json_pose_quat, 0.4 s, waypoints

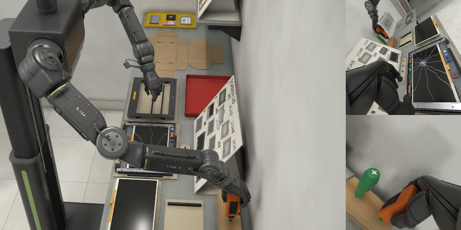R 678 -324 172, 0 0 -100, 100 8 0, 40, tips 13 10 104, 18 64 105, 3 62 106, -10 60 102, -23 61 92. L 356 200 168, 0 0 -100, -51 86 0, 20, tips 14 -17 90, 14 -62 92, 5 -37 62, -8 -33 56, -18 -33 50. Base. Camera 510 -1317 1340, -3 77 -64, 100 5 2
{"right": {"position": [0.678, -0.324, 0.172], "rotation": [0.001, 0.680, 0.733, -0.001], "gripper": 0.040, "thumb": [0.013, 0.010, 0.104], "index": [0.018, 0.064, 0.105], "middle": [0.003, 0.062, 0.106], "ring": [-0.010, 0.060, 0.102], "little": [-0.023, 0.061, 0.092]}, "left": {"position": [0.356, 0.200, 0.168], "rotation": [0.002, 0.263, -0.965, -0.001], "gripper": 0.020, "thumb": [0.014, -0.017, 0.090], "index": [0.014, -0.062, 0.092], "middle": [0.005, -0.037, 0.062], "ring": [-0.008, -0.033, 0.056], "little": [-0.018, -0.033, 0.050]}, "base": [0.000, 0.000, 0.000]}

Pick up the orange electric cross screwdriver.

{"right": {"gripper": 0.021, "thumb": [0.016, 0.051, 0.091], "index": [0.017, 0.040, 0.099], "middle": [0.003, 0.050, 0.101], "ring": [-0.010, 0.054, 0.101], "little": [-0.023, 0.059, 0.092]}, "left": {"rotation": [0.001, 0.263, -0.965, -0.001], "thumb": [0.013, -0.017, 0.090], "index": [0.013, -0.062, 0.092], "ring": [-0.009, -0.034, 0.055]}}
